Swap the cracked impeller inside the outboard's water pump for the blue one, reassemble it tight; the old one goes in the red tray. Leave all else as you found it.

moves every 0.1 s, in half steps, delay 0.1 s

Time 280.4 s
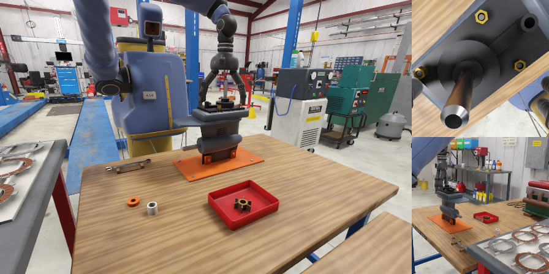C520 R519528446500600499404500527148t500415677i515585678m485585678e416418411

R478500453e468502484
R471496454t500503501
R500468484t500510504
R538450519t500512504
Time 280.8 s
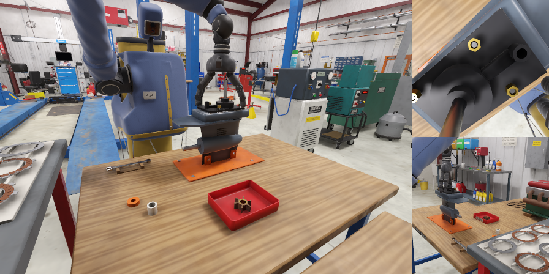C520 R516527439500600500403500526152t500410676i515585678m485585678e411417410

R534484549t500508502
R502532554t500501500
R482540515t500498499
R484514472
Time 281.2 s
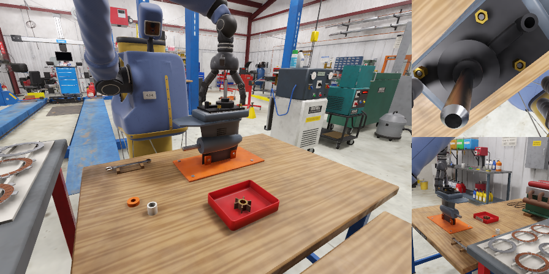C520 R519528447500600499404500527146t500416677i515585678m485585678e417417412

R478500453t500498500e468504484
R471494454e461500487
R500468484t500510504e492488509
R538450519t500512504e531480531
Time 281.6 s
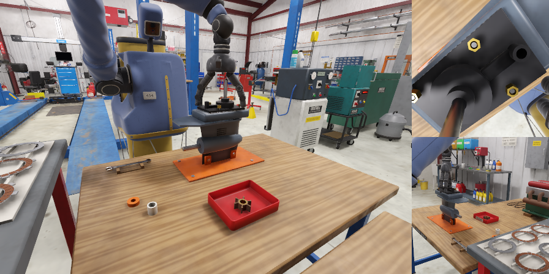C520 R516527438500600500403500526152t500410676i515585678m485585678e411417410

R534484549t500508502e540492523
R502534554t500501500
R482540515t500498500
R484514472
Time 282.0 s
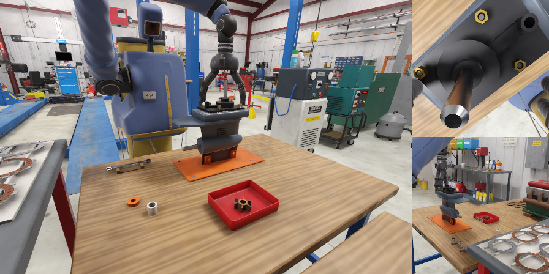C520 R519528447500600500404500527146t500416677i515585678m485585678e417416413

R478500453
R471494454t500503501
R501470482t500510503
R538450519t500511504
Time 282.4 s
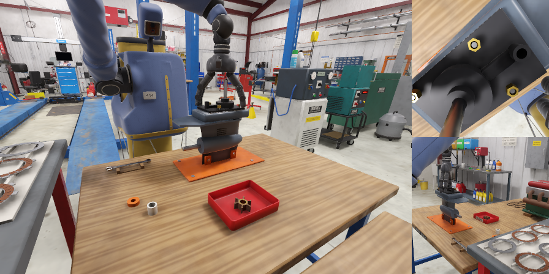C520 R516527438500600500403500526152t500411676i515585678m485585678e411417410

R534484549t500507502e538490526
R499530555t500501500
R482540515t500498499
R485514471
